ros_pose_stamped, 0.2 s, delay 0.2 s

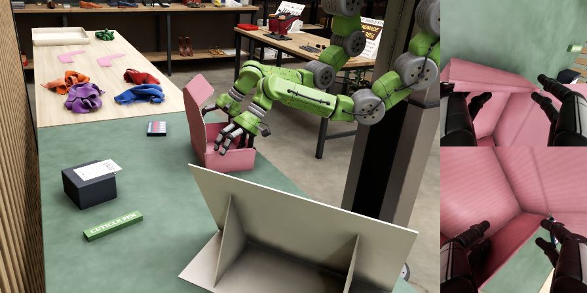R 563 -259 61, 48 -24 -85, 64 -57 52, 86, tips 18 -48 147, 18 54 146, -18 48 146, -18 -50 146. L 607 -46 66, 60 2 -80, 78 23 58, 87, tips 18 48 147, 18 -55 147, -18 -48 146, -18 41 146. Base. Camera 1179 935 637, -43 -79 -43, -88 47 4
right_pose: {position: {x: 0.5625, y: -0.2593, z: 0.0605}, orientation: {x: 0.868, y: 0.411, z: 0.172, w: 0.219}}
right_gripper: {position: 0.0855}
right_thumb: {thumb_x: 0.0182, thumb_y: -0.0478, thumb_z: 0.1466}
right_index: {index_x: 0.0184, index_y: 0.0537, index_z: 0.1461}
right_middle: {middle_x: -0.0184, middle_y: 0.0482, middle_z: 0.1464}
right_ring: {ring_x: -0.0184, ring_y: -0.0504, ring_z: 0.1461}
left_pose: {position: {x: 0.6074, y: -0.0464, z: 0.0662}, orientation: {x: 0.588, y: 0.746, z: 0.202, w: 0.239}}
left_gripper: {position: 0.0875}
left_thumb: {thumb_x: 0.0183, thumb_y: 0.0482, thumb_z: 0.1466}
left_index: {index_x: 0.0184, index_y: -0.0553, index_z: 0.1466}
left_middle: {middle_x: -0.0184, middle_y: -0.0480, middle_z: 0.1464}
left_ring: {ring_x: -0.0184, ring_y: 0.0412, ring_z: 0.1464}
base: {forward: 0.0000, left: 0.0000, turn_left: 0.000}

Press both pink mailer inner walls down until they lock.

right_pose: {position: {x: 0.5567, y: -0.2613, z: 0.0425}, orientation: {x: 0.875, y: 0.416, z: 0.148, w: 0.198}}
right_gripper: {position: 0.0709}
right_thumb: {thumb_x: 0.0182, thumb_y: -0.0477, thumb_z: 0.1468}
right_index: {index_x: 0.0184, index_y: 0.0161, index_z: 0.1437}
right_middle: {middle_x: -0.0184, middle_y: 0.0485, middle_z: 0.1463}
right_ring: {ring_x: -0.0184, ring_y: -0.0498, ring_z: 0.1467}
left_pose: {position: {x: 0.6019, y: -0.0455, z: 0.0447}, orientation: {x: 0.611, y: 0.748, z: 0.181, w: 0.188}}
left_gripper: {position: 0.0655}
left_thumb: {thumb_x: 0.0183, thumb_y: 0.0486, thumb_z: 0.1465}
left_index: {index_x: 0.0184, index_y: -0.0416, index_z: 0.1466}
left_middle: {middle_x: -0.0184, middle_y: -0.0483, middle_z: 0.1464}
left_ring: {ring_x: -0.0184, ring_y: 0.0337, ring_z: 0.1461}
base: {forward: 0.0001, left: 0.0000, turn_left: 0.000}
